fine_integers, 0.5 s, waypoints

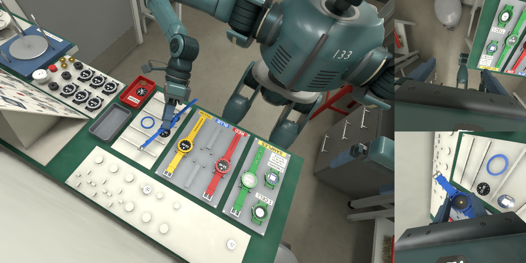R 434 -266 92, 64 13 -76, -61 -52 -60, 45. L 343 232 179, 0 0 -100, 0 -100 0, 110. Base. Camera 676 -68 622, -44 -17 -88, -51 85 9
43351,-26619,9230,-22927,12165,-7443,4488,34304,23170,17881,-31404,-3,1,11000,0,0,0

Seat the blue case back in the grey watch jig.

43621,-15138,8822,-27738,9395,-10860,3416,34286,23172,17882,-31415,-1,6,11000,-2,0,-1
